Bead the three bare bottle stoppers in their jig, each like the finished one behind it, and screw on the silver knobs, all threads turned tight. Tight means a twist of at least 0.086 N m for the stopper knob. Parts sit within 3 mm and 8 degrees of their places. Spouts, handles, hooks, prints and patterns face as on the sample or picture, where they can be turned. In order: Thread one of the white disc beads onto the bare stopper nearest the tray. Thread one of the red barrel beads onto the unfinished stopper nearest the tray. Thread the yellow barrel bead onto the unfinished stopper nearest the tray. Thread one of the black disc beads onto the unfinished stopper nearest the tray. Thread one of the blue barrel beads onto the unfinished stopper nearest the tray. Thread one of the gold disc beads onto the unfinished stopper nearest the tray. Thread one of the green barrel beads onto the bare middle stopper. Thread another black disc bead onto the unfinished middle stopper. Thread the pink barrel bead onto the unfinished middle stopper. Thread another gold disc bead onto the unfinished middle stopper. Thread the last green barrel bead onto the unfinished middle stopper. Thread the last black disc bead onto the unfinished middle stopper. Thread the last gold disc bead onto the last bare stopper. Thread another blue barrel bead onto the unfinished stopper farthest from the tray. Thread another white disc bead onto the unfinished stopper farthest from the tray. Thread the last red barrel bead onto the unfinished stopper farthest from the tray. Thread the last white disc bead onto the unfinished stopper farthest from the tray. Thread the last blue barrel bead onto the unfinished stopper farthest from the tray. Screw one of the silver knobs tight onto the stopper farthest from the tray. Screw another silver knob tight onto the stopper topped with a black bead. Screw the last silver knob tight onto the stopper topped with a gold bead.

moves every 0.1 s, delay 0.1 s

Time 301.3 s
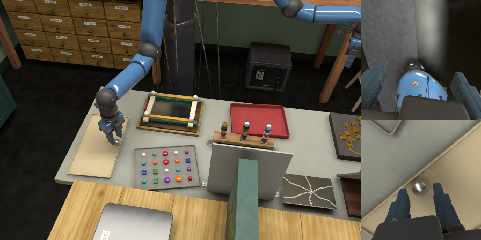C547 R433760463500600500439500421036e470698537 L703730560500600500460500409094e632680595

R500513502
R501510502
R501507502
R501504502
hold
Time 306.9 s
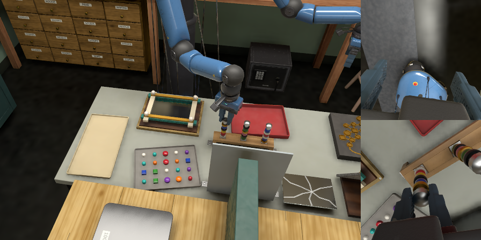C547 R546733463500600500584500446024e505694531 L703730560500600500460500409094e632680595

R501501502500522500500
R501501502500545500500
R500501502500553500500
R500501502500554500500
R500501502500554500500
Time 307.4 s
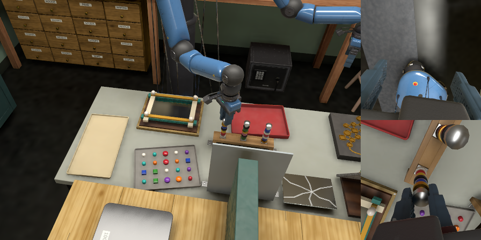C547 R546733463500600500535500406024e505694531 L703730560500600500460500409094e632680595

R500501502500553500500
R500501502500554500500
R501501502500554500500
R501501502500554500500
R500501502501554500500
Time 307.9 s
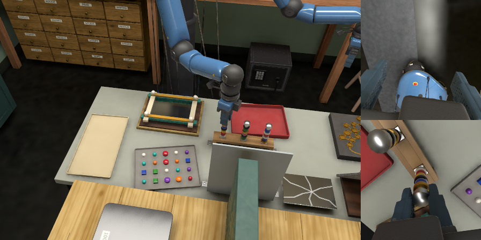C547 R546733463500600499439499421024e505694531 L703730560500600500460500409094e632680595

R500501502501553500500
R500501502500554500500
R501501502500554500500
R501501502500554500500
R501501502500554500500
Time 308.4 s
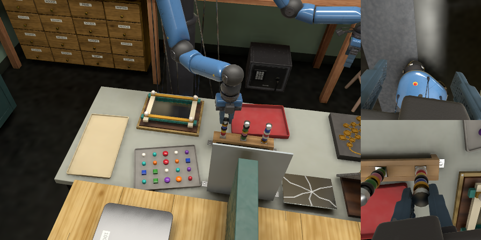C547 R546733463500600499401500511024e505694531 L703730560500600500460500409094e632680595

R501501502500554500500
R501501502500553500500
R501501502500553499500
R501501502500554499500
R501501502500554499500
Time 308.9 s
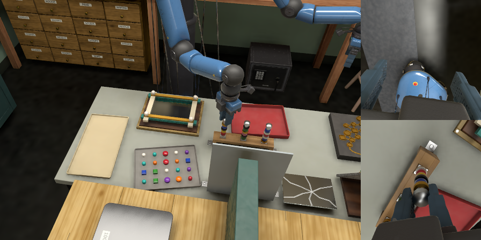C547 R546733463500600499457500590024e505694531 L703730560500600500460500409094e632680595

R501501502500554500500
R501501502500554500500
R501501502500554499500
R501500502500550499500
R501500501500531500500
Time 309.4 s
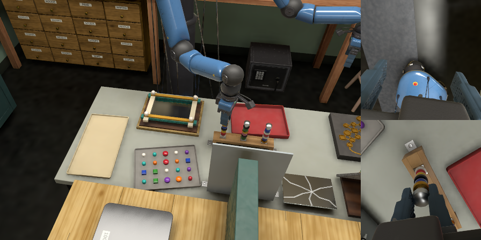C547 R546733464500600500554500584024e505694531 L703730560500600500460500409094e632680595

hold
R501500502500502500500
hold
hold
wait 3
R500501502
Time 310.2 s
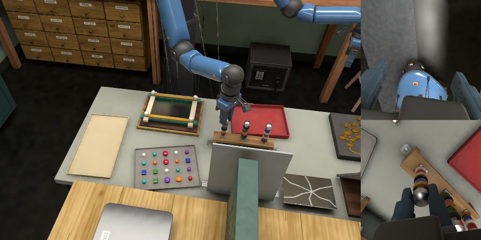C547 R546733463500600500568500573024e505694531 L703730560500600500460500409094e632680595

hold
hold
R501501502500500500510
R501501502500500500507
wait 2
R500500502500487500500
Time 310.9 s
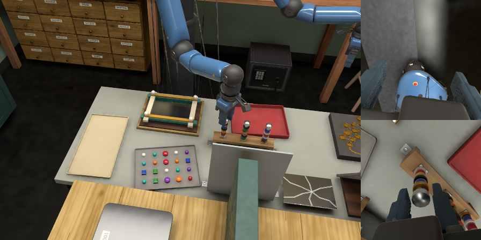C547 R546733464500600500568500573034e505694531 L703730560500600500460500409094e632680595

R500500502500465500500
R500500502500450500500
R501500501500446500500
R501500501500446500500
R500500501500445500500
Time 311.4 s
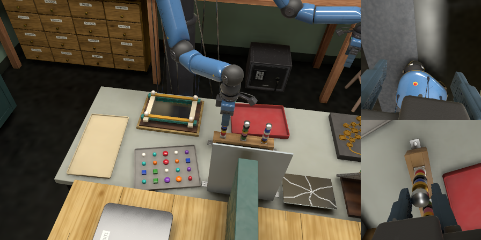C547 R546733464500600500510500600031e505694531 L703730560500600500460500409094e632680595

R500500502500445500500
R500500502500445500500
R501500502500445500500
R501500502500445500500
R501500502500445500500
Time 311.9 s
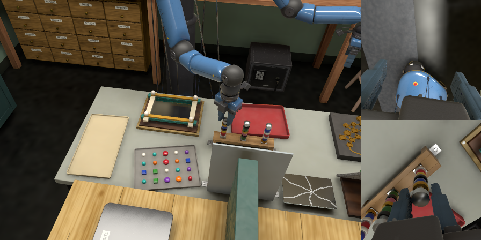C547 R546733464500600500419500559031e505694531 L703730560500600500460500409094e632680595

R500500502500445500500
R500500501499445500500
R500500501499445500500
R501500502500445500500
R501500502500445501500
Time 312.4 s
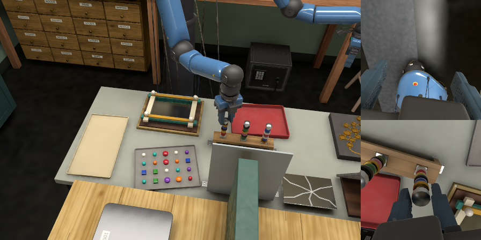C547 R546733464500600500409500460031e505694531 L703730560500600500460500409094e632680595

R500501502500445500500
R500501502500445500500
R500500502500445500500
R501500502500445500500
R501500501499445500500
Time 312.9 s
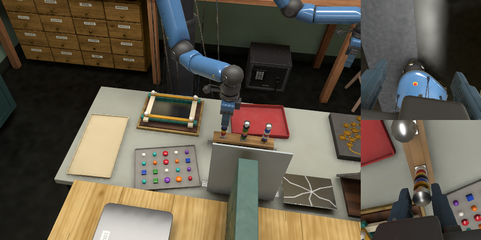C547 R546733464500600500489500401031e505694531 L703730560500600500460500409094e632680595

R501500501499445500500
R500500502500445500500
R500500502500445500500
R500500502500445500500
R500500502500445500500
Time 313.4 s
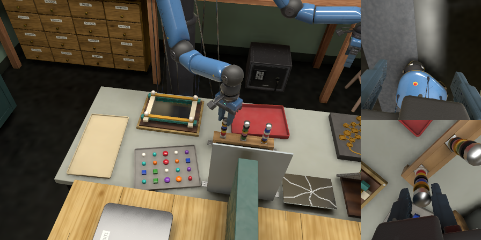C547 R546733464500600500580500440031e505694531 L703730560500600500460500409094e632680595

R501500501499445500500
R501500501499446500500
R500500502500458500500
R500500502500479500500
hold
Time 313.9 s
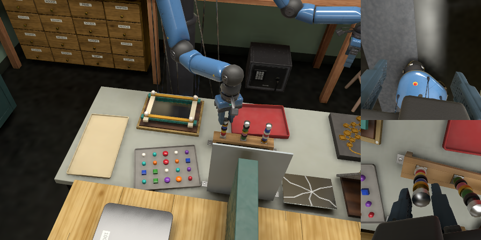C547 R546733464500600500595500532031e505694531 L703730560500600500460500409094e632680595

hold
R501501502500501500483
hold
hold
hold
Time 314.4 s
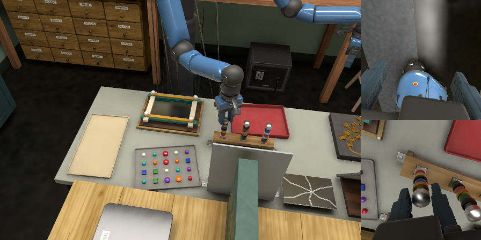C547 R546733464500600500593500536031e505694531 L703730560500600500460500409094e632680595

hold
hold
R500500502500512500500
R500500502500534500500
R500500502500550501500
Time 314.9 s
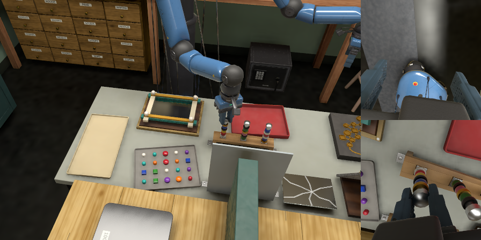C547 R546733464500600500596500529024e505694531 L703730560500600500460500409094e632680595

R500500502500554501500
R500500502500555501500
R500500502500555500500
R500500502500555500500
R500500502501555500500
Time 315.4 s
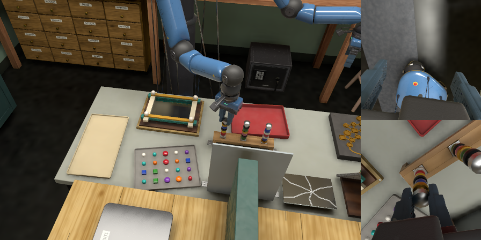C547 R546733463500600499577499436024e505694531 L703730560500600500460500409094e632680595

R500499502501555501500
R500500503501555501500
R500500503500555500500
R500500503500555500500
R500499502501555500500
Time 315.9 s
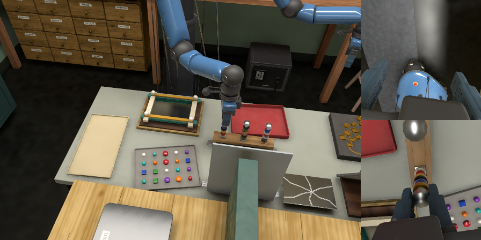C547 R546733463500600499483499401024e505694532 L703730560500600500460500409094e632680595

R500500502501555500500
R501500502501555500500
R501499503500555500500
R501499503500555500500
R501500502500555500500
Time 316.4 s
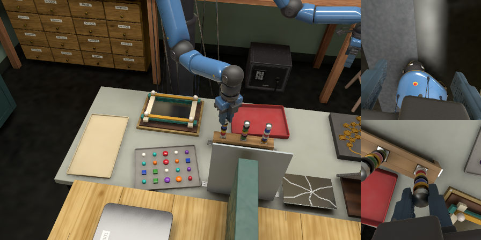C547 R546733463500600500406500465024e505694531 L703730560500600500460500409094e632680595

R501500502500554499500
R500499502500555499500
R500499502500555500500
R501500502500555500500
R501500502500555500500
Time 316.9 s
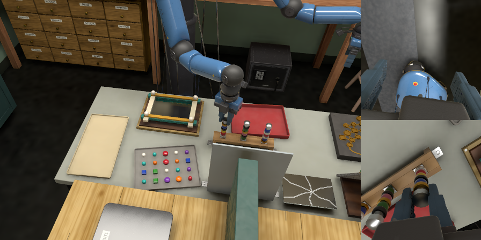C547 R546733464500600500422500563024e505694531 L703730560500600500460500409094e632680595

R500499502500555500500
R500499502500555500500
R500500502500555500500
R500500502500555500500
R500500503500555500500
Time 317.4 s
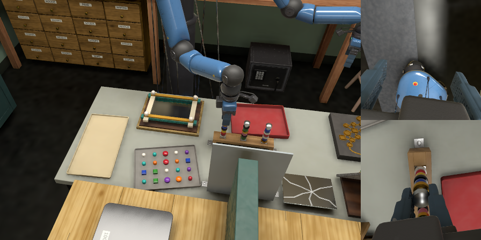C547 R546733463500600500515500599024e505694531 L703730560500600500460500409094e632680595

R500500503500542500500
R500500502500520500500
hold
hold
R501499502500500501510
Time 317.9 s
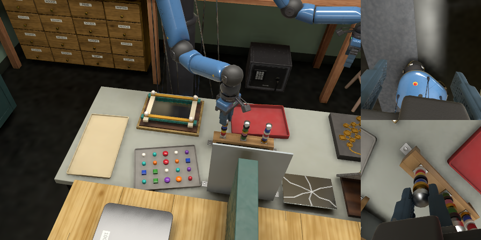C547 R546733463501600499568500573024e505694532 L703730560500600500460500409094e632680595

R501499502500500501507
hold
hold
R500500502500496500500
R500500502500477500500
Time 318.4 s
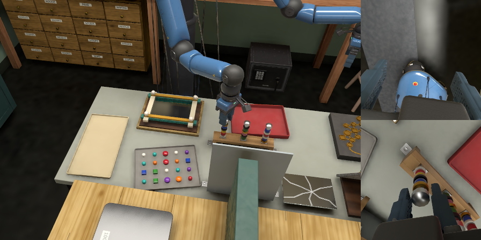C547 R546733464500600500568501573031e505694531 L703730560500600500460500409094e632680595

R500500502500457500500
R500501502500447500500
R500501502500445500500
R501500502500445500500
R501500501500445500500
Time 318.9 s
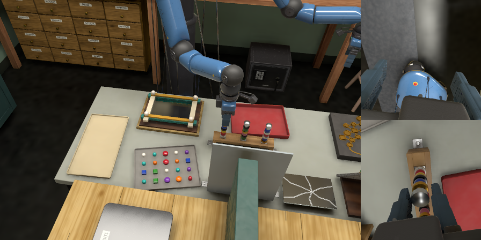C547 R546733464500600500499500600031e505694531 L703730560500600500460500409094e632680595

R501500501500445500500
R500500502500445500500
R500500502500445500500
R500500502500445500500
R501500502500445500500
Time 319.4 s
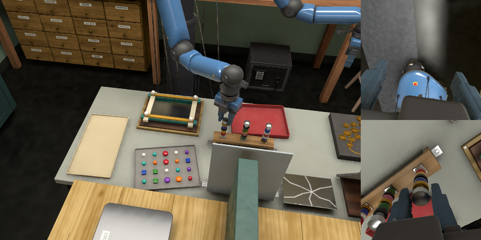C547 R546733464500600500413500550031e505694531 L703730560500600500460500409094e632680595

R501500502499445500500
R501500502499445500500
R500500502500445501500
R500500501500445501500
R501500501500445500500
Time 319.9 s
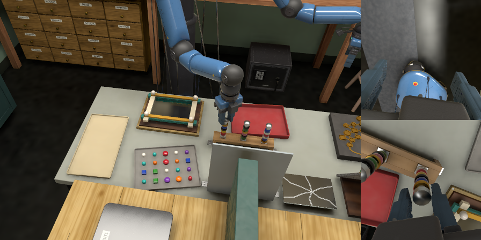C547 R546733464500600500413500450031e505694531 L703730560500600500460500409094e632680595

R500500501500445500500
R500500502500446500500
R500501502500446500500
R501501502500445500500
R501500502499445500500
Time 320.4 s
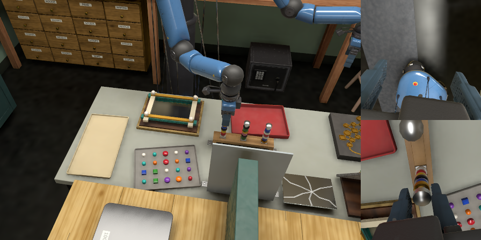C547 R546733464500600500499500400031e505694531 L703730560500600500460500409094e632680595

R501500502499445500500
R500500502500445500500
R500500501500445500500
R500500501500445500500
R500500502500445500500
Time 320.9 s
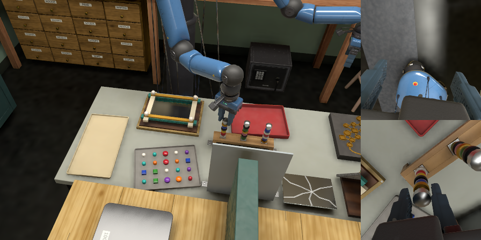C547 R546733464500600500586500449031e505694531 L703730560500600500460500409094e632680595

R501500502500445500500
R501500502499449500500
R501500502499468500500
hold
R500500501500498500500
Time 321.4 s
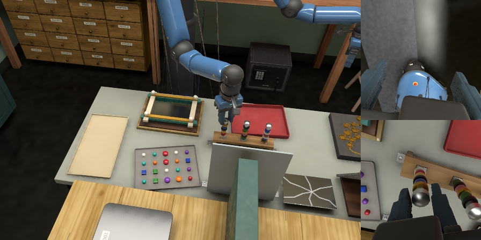C547 R546733464500600500594500535031e505694531 L703730560500600500460500409094e632680595

R500500501500500500483
hold
hold
hold
R500500502500504500500
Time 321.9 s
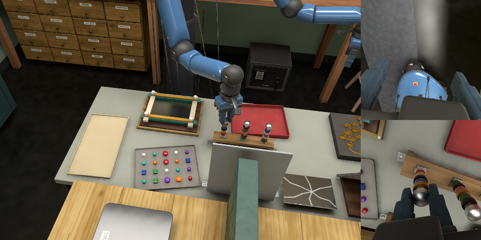C547 R546733464500600500593500536024e505694531 L703730560500600500460500409094e632680595

R500500502500523500500
R500500502500544500500
R500500502500553500500
R500500502500554501500
R501500502500555501500
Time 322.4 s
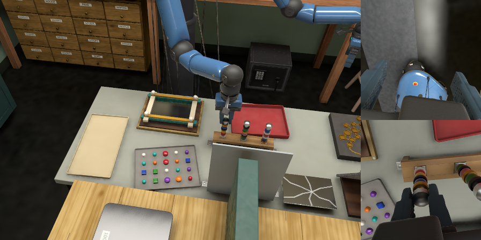C547 R546733463501600500598499482024e505694531 L703730560500600500460500409094e632680595

R500500502500555500500
R500500502501555500500
R500500502501555500500
R500500503501555500500
R500500503500555500500
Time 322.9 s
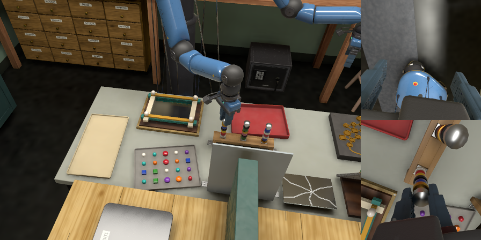C547 R546733463500600500534499406024e505694531 L703730560500600500460500409094e632680595

R501500503501555501500
R501500502501555500500
R500500502501555500500
R500500502500555500500
R500500503500555500500
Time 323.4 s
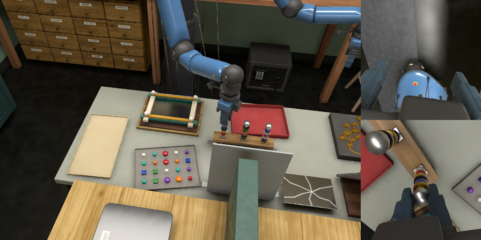C547 R546733463500600500436500423024e505694531 L703730560500600500460500409094e632680595

R501500503500555500500
R501500502501555500500
R501500502501555499500
R500500502500555499500
R500500502500555500500
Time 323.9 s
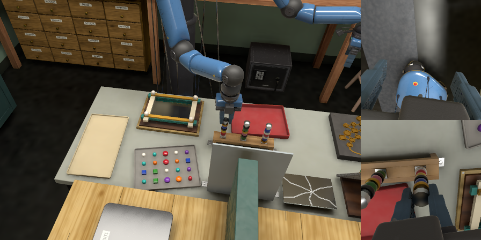C547 R546733463500600500401500516024e505694531 L703730560500600500460500409094e632680595

R501500502500555500500
R501500502500555500500
R501500502500555500500
R500500502500555500500
R500500502500555500500
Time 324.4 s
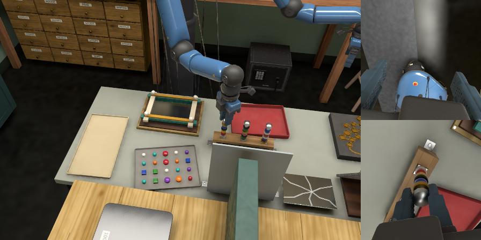C547 R546733463500600500464500593024e505694531 L703730560500600500460500409094e632680595

R500500502500555500500
R500500502500554500500
R500500502500551500500
R501500502500532500500
R501500502500511500500
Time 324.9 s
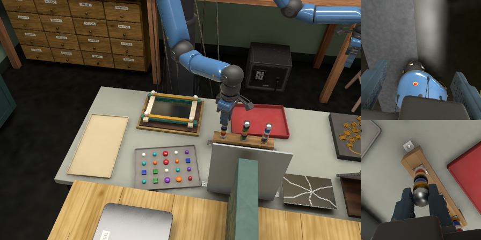C547 R546733463500600500561500580024e505694531 L703730560500600500460500409094e632680595

hold
hold
R500500502500500500510
R500500502500500500507
hold
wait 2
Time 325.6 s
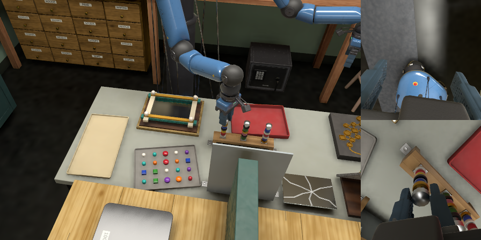C547 R546733463500600500568500573031e505694531 L703730560500600500460500409094e632680595

R501500502
R501500502500496500500
R501500502500477500500
R500500502500456501500
R500500502500447501500
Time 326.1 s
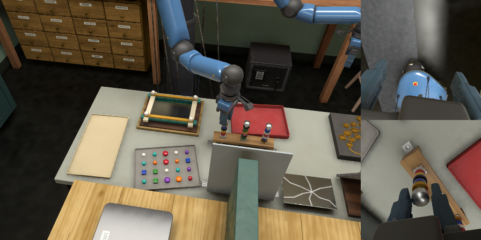C547 R546733464500600500549500587031e505694531 L703730560500600500460500409094e632680595

R501500501500445500500
R501500501500445500500
R500500502500445500500
R500500502500445500500
R500500502500446500500
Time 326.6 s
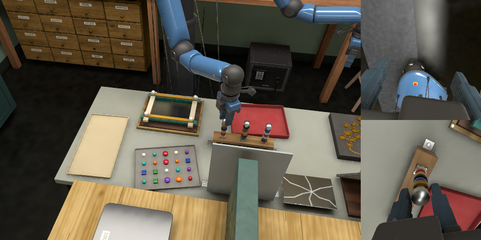C547 R546733464500600500449500586031e505694531 L703730560500600500460500409094e632680595

R500500502500445500500
R501501502500445500500
R501501501500445500500
R501500501500445500500
R500500502500445500500
